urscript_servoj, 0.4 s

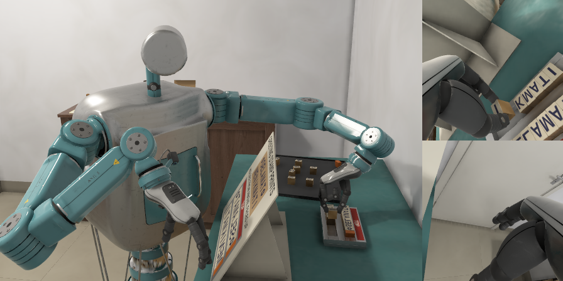R joints 66 51 -35 132 55 -107 55, 468 -238 176, 0 0 -100, 100 0 0, 96, tips 15 -12 123, 21 106 124, 4 106 125. L joints 92 47 -86 68 123 -99 -125, 500 283 70, 11 -17 -98, 82 57 -1, 9, tips 15 -30 124, 15 -64 125, 7 -45 63. Torso joints 261. Base. Camera 1032 -710 650, -68 66 -32, 71 71 -3
servoj([1.1466, 0.8815, -0.6095, 2.2958, 0.9631, -1.8604, 0.9601]) # right
rq_move(0) # right
set_thumb([0.015, -0.012, 0.123]) # right
set_index([0.021, 0.106, 0.124]) # right
set_middle([0.004, 0.106, 0.125]) # right
servoj([1.6104, 0.8136, -1.5090, 1.1952, 2.1486, -1.7282, -2.1889]) # left
rq_move(231) # left
set_thumb([0.015, -0.030, 0.124]) # left
set_index([0.015, -0.064, 0.125]) # left
set_middle([0.007, -0.045, 0.063]) # left
set_torso([0.261])
set_base([0.000, 0.000, 0.0000])

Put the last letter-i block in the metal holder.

servoj([1.5896, 0.8302, -1.5104, 1.2277, 2.1310, -1.6893, -2.1775]) # left
rq_move(255) # left
set_thumb([0.016, -0.044, 0.120]) # left
set_index([0.017, -0.049, 0.120]) # left
